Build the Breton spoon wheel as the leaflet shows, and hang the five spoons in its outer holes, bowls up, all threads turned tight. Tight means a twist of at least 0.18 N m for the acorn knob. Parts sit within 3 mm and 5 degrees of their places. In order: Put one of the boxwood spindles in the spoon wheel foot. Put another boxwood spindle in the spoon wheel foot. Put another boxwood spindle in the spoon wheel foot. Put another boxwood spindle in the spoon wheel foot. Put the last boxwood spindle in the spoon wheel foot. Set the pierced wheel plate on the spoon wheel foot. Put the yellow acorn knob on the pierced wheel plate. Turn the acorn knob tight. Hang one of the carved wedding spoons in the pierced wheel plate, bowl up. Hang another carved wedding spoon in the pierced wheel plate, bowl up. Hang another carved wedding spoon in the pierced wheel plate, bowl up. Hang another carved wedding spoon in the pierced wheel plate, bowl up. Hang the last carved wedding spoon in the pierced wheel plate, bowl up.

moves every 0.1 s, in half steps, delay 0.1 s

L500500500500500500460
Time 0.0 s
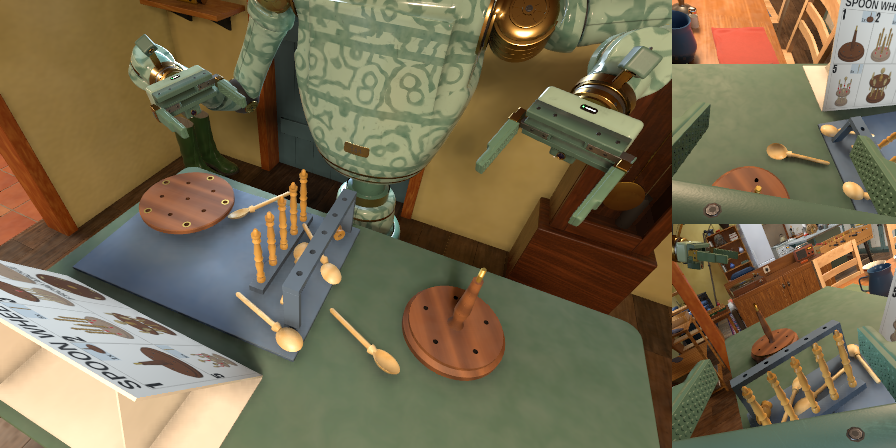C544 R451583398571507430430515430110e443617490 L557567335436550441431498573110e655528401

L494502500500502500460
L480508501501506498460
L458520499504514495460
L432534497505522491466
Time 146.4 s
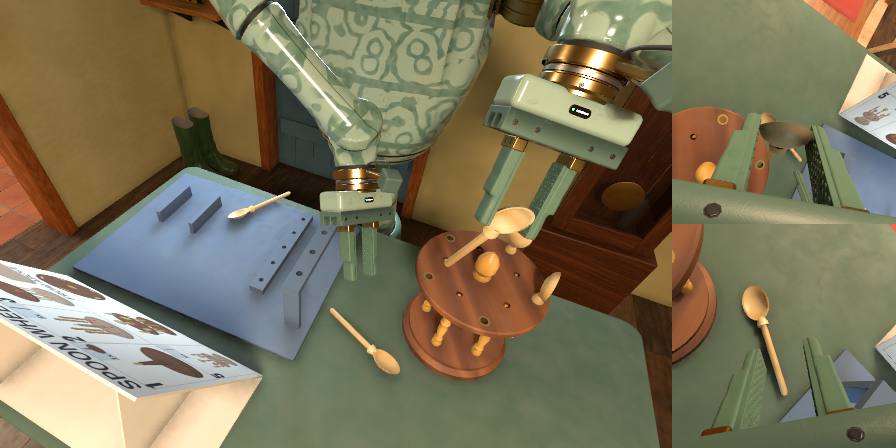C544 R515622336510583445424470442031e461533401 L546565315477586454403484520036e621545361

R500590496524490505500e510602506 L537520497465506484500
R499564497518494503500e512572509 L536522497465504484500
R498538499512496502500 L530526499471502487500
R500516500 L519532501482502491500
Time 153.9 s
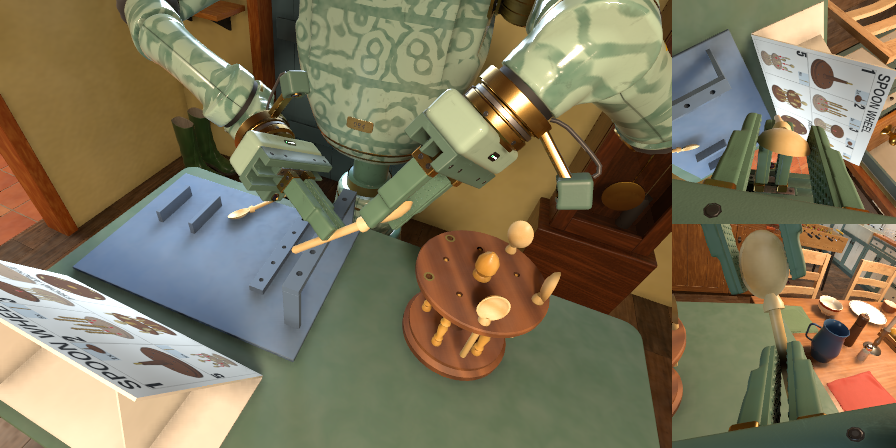C544 R502572319557526423439451438007e426547418 L513563317439579491437445446036e603551355

L500500500
hold
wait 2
R499498502498500499523
hold
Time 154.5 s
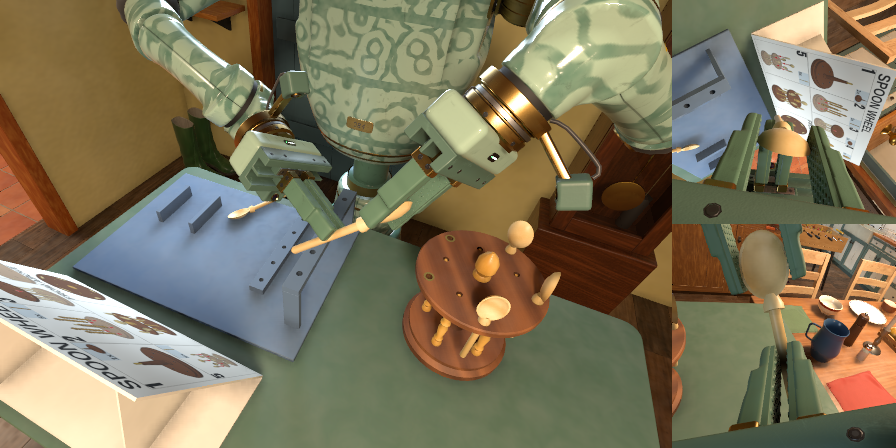C544 R502572319557526422439451438015e426548418 L513563317439579491437445446036e602551355

hold
L499498502
R498498506
R490494515
R479492531502500501500 L505494504
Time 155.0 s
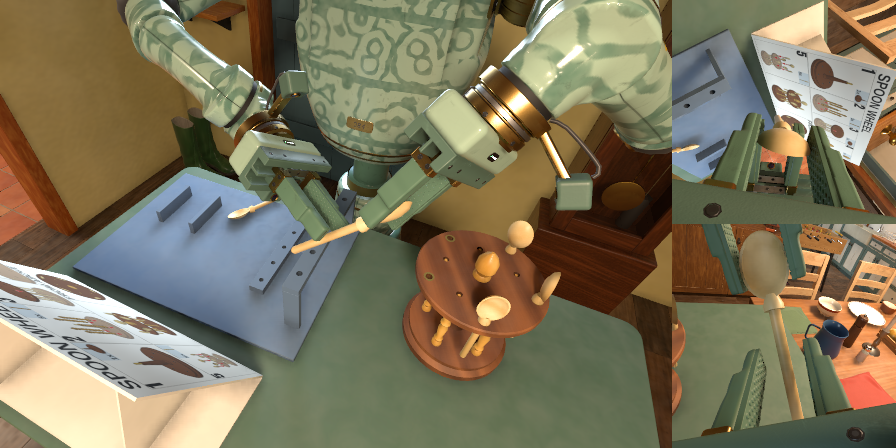C544 R502572319557526422439451438030e425548419 L513563317439579491437445446036e602551355

R466492549501498503500 L514488508499500497500
R463506563503494510500 L524486516497500492500
R466530570505490521500 L531492525495502485500
R470548572508486529500 L535500531495502481500
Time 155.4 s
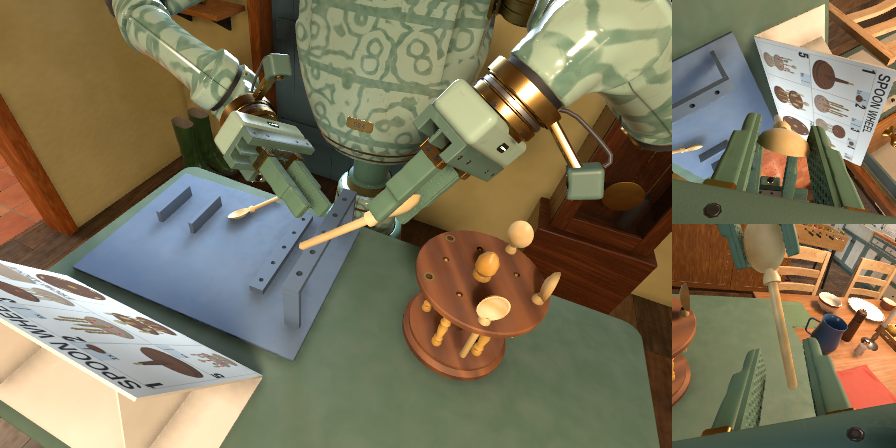C544 R495572330558530424443448436030e416544427 L516562319442581490435446447036e606548355

R472560573509484531500 L537506536493504478500
R475566576510484534500 L540510539493504474500
R478566577510482536500 L542510542491504473500
R481564576510482534500 L540508541493504474500
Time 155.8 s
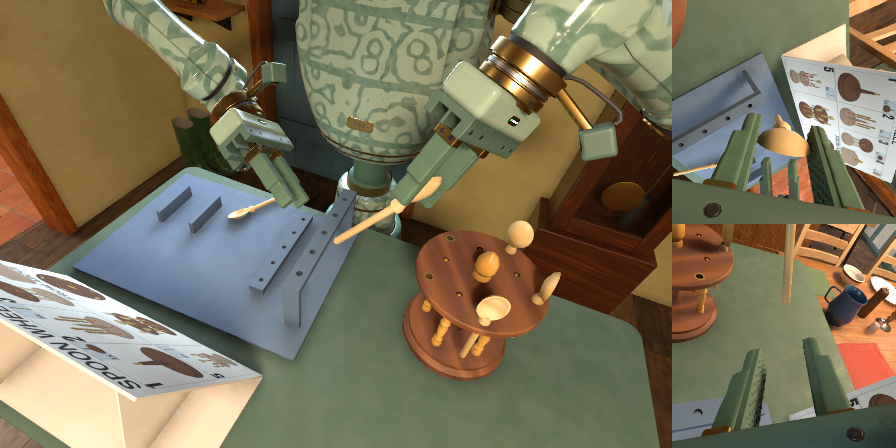C544 R489585345556547432463441428030e410535432 L524563326456589486425455451036e611544356

R483566577512482535500 L542508540494504472500
R485564576512484535500e499474504 L540510539494504472500
R490564575512484535500e500480500 L540510541491504473500
R492564576515482534500e504488495 L541508544491504473500
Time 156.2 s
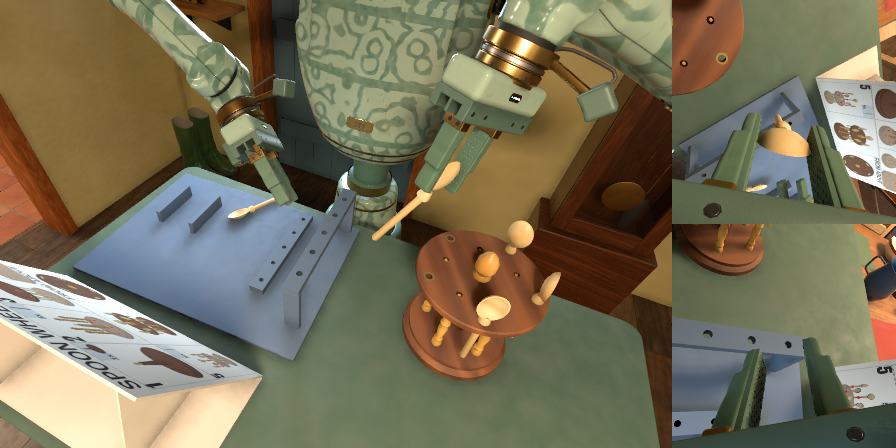C544 R486598361550565443486441421030e409529434 L532565334473594481416467456036e614539357

R492562576515482534500e501502498 L542508542492502471500
R489558573514482536500e501510498 L542506540494502472500
R485556571514482536500e505508493 L540508541494504472500
R485550567513482533500e505504491 L540506541493504474500
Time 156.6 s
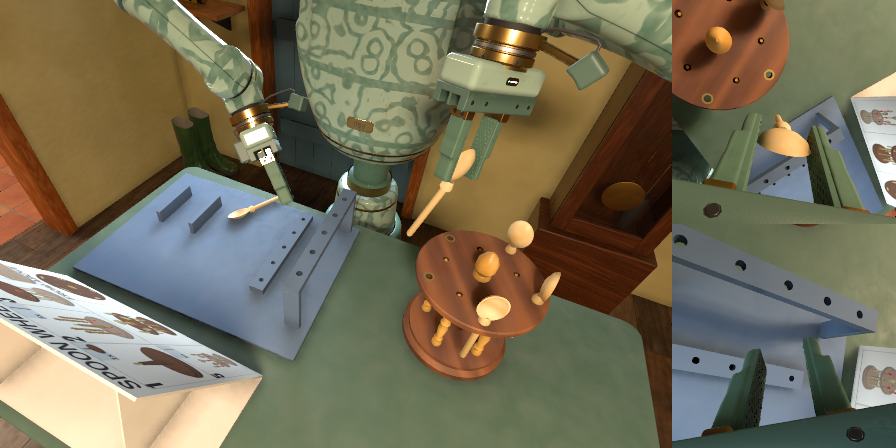C544 R483611376538581455510448415030e409531434 L541567343491597475411481459036e616533357

R482544564513484533500e509506488 L540508539493504474500
R477540558513484533500e506506490 L537510536492502476500
R474538556515482534500e514500482 L531514531493502478500
R473532552514482531500 L521518523497502486500
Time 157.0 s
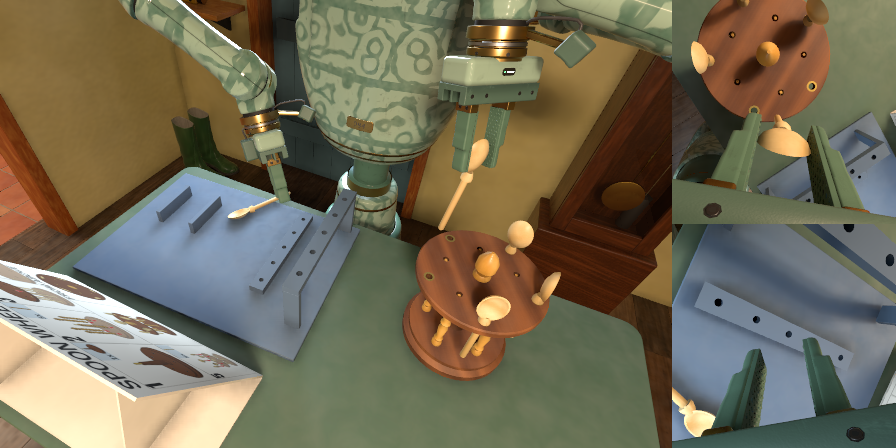C544 R479620389522592467532461414030e411532432 L549569351507595470408495462036e615528357

R470530550514482531500e517492479 L512524513499502491500
R468528548513484533500e519502478 L506520507500500496500
R470528550515484534500
R470526549514482531500
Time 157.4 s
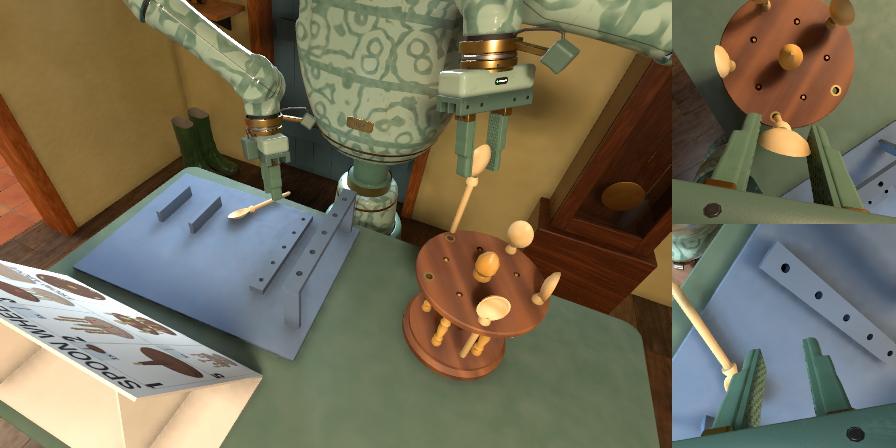C544 R472628401501598479552481416030e415531427 L551574353513594468407500463036e615529357

R472526545514484529500
R477522538511486526500
R483514528508490518500
R490506515505494510500
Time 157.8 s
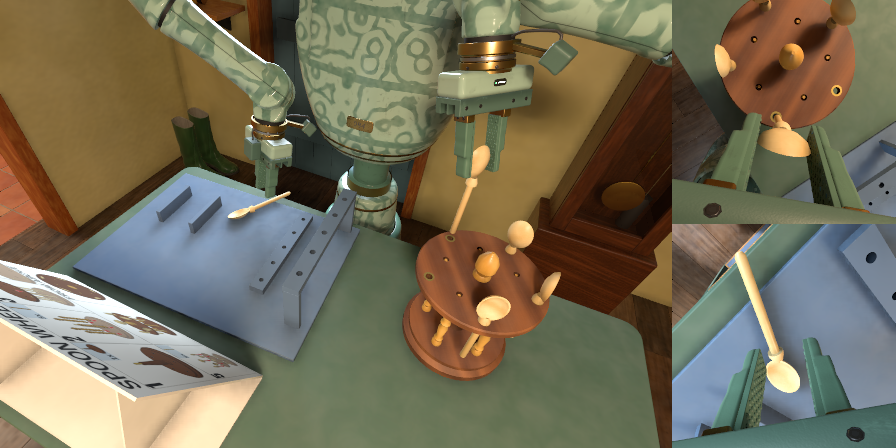C544 R467632408486598486562498421030e421531421 L551574353513594468407500463036e615529357

hold
hold
L502500501
hold
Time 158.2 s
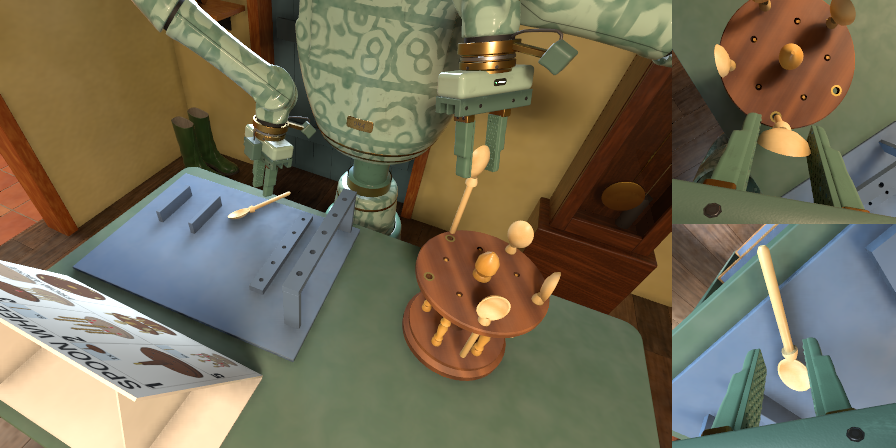C544 R466632409484598487563500422030e422531420 L551574353513594468407500463036e615529357

R500504500
R498514499 L499502502
R495528496 L501508503
R494542493499502502500 L501512503500502500500
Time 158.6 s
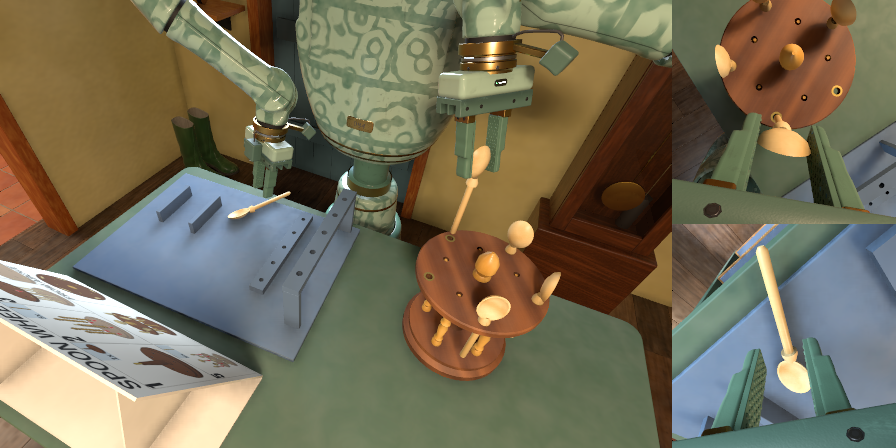C544 R466635409484598487563500422030e422533420 L551574353513594468407500463036e615530357

R494544493 L502514501
R495536496e499534504 L502518501
R497520497e493524508 L501530503
R498508499 L501548503
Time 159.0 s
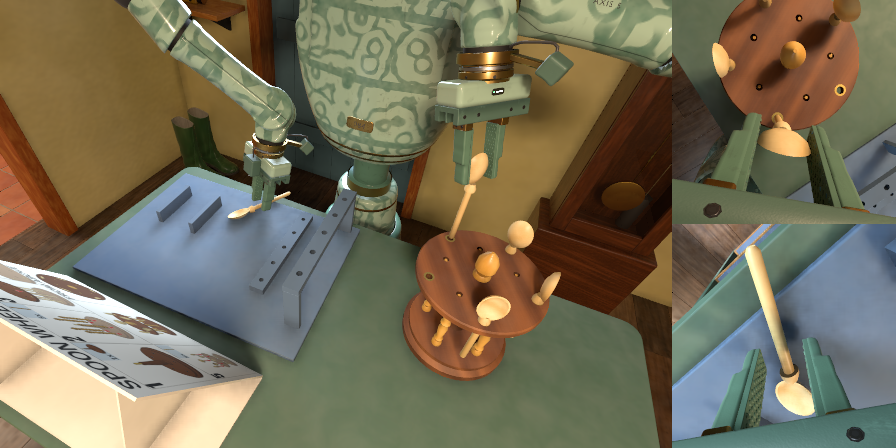C544 R465643407483598487562500421030e422540420 L552578353512594468407500463036e616533357

L501564503
L502578501498502499500
L501580503
L501570503
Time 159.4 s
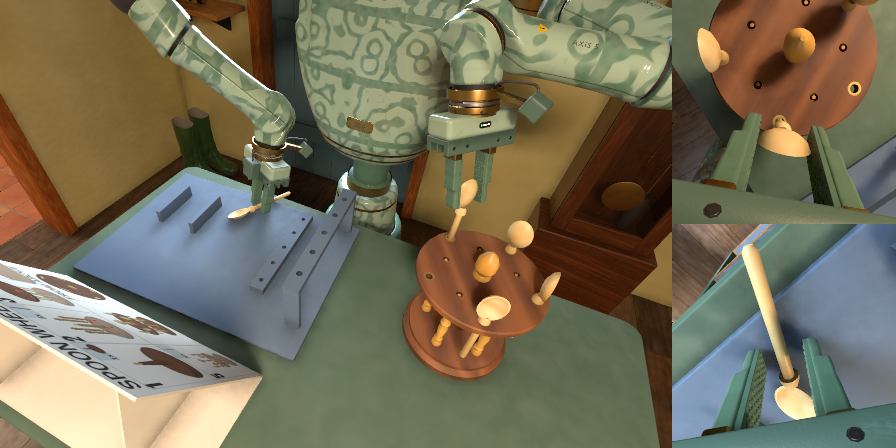C544 R465643407483598487562500421030e422540420 L552592353513594468407500464036e616544358

L501550503
L502528501e501528509
L500512500
hold
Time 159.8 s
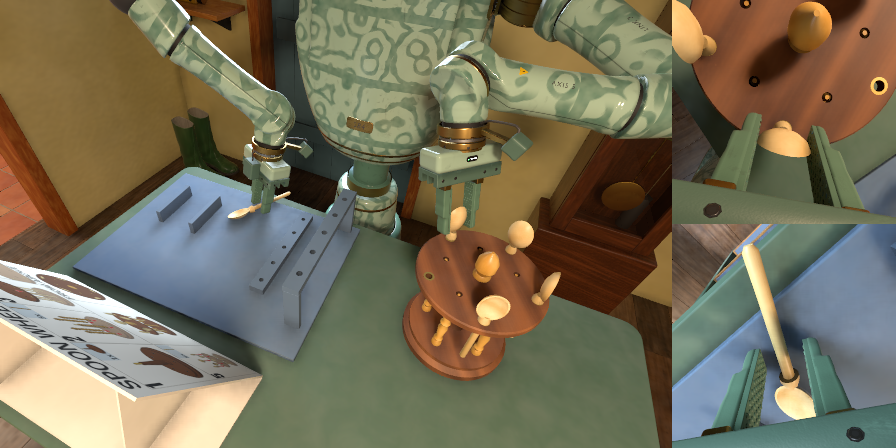C544 R465643407483598487562500421030e422540420 L552601353512594468407500464036e616550360

hold
hold
L500500500
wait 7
R500500500500500500470 L500500500500500500522
hold
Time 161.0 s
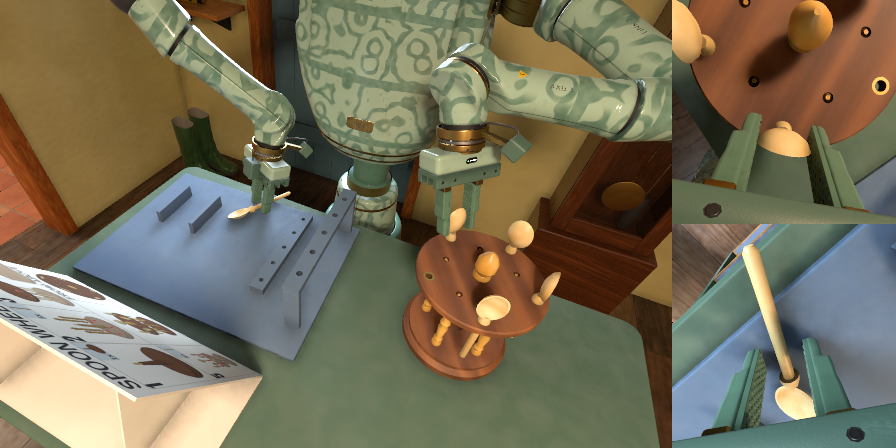C544 R465643407483598487562500421019e422540420 L552601353512594468407500464038e616550360

hold
hold
R499496502 L499494502
R499480502 L497482507
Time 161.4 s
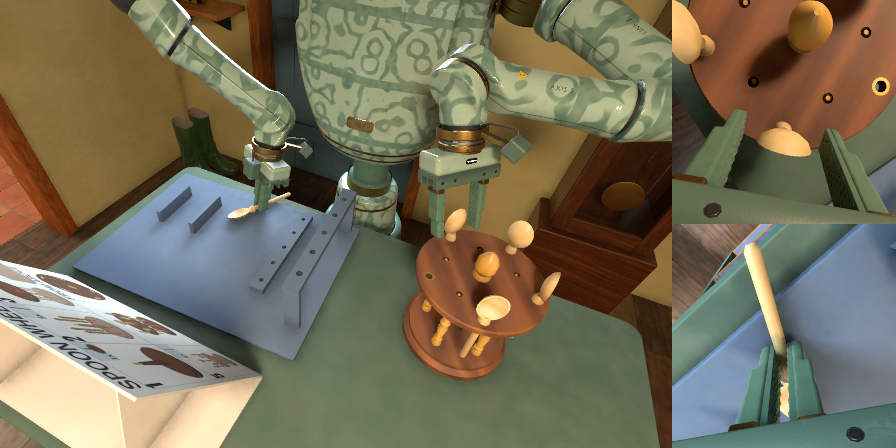C544 R465643407483598487562500421008e422540420 L552601353513594468407500464058e616550359

R501462496498498499500 L496466511502500501500
R511442478494488500500 L491440512505506504500
R518430460487478499500 L489418506507512509500
R526422446483472500500 L486404499512518513500
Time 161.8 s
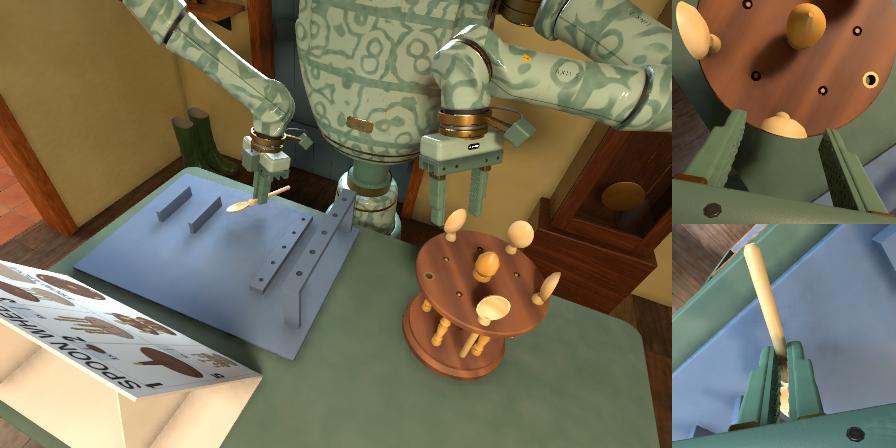C544 R466634404484597483566497425008e421531420 L550592355510595469406499467058e616543358

R528420440481468499500 L482400491517524517500
R528422440481466499500 L474408490518526520500
R528424440479466498500 L462420492515528521500
R526428444479466498500 L446436496515528523500
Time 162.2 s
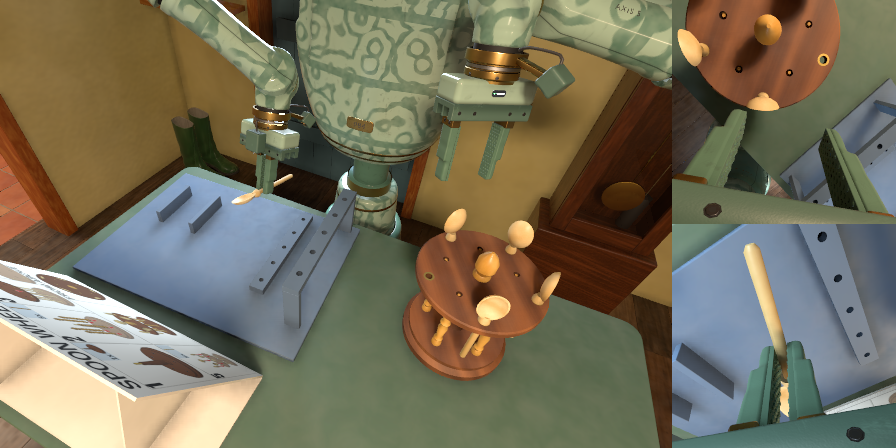C544 R472618392491594467582488443008e423518421 L546572354493598480402490483058e619535359

R526430446479466498500 L434448498514528525500e466512487
R523436451479466498500 L427458500512526524500
R524440456479466498500e484478524 L425466501510526523500
R524440456477466498500e476490527 L423470498510528525500
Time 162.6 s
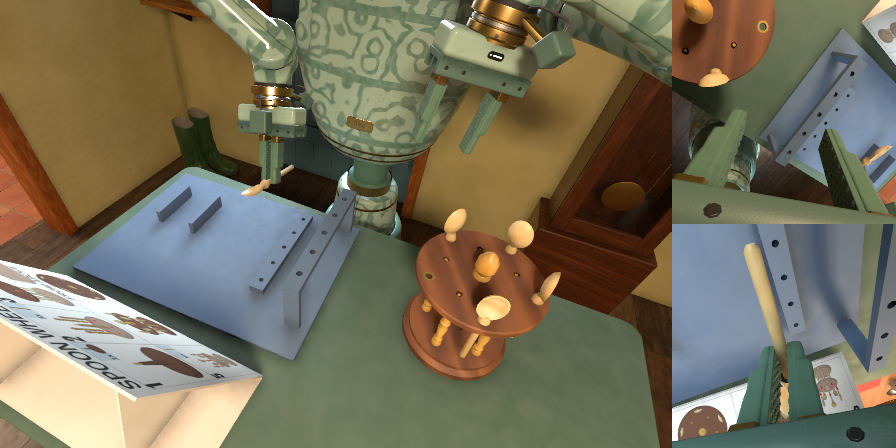C544 R477603381502588452593481468008e422510424 L532562353474596492403474501058e611538356

R524438456477466498500e479492526 L424476496511528526500
R526436454477466498500e480496524 L426484492510526525500
R529436453477466498500e483498521 L429492489508526524500
R530434451477466499500e489490517 L429498485507528526500
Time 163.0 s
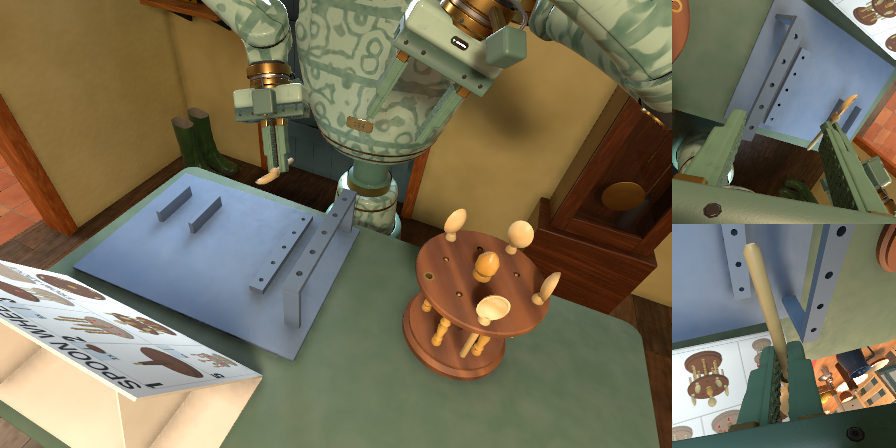C544 R482590372516579441597477495008e418508429 L516557352458590506411457517058e601545353

R530432451477468499500e498482512 L431502484507528526500
R531434454479468498500e503478510 L434504483508526524500
R529438458481470499500e503476508 L442504484507522522500
R521454469486478499500e505484504 L457504490504516517500
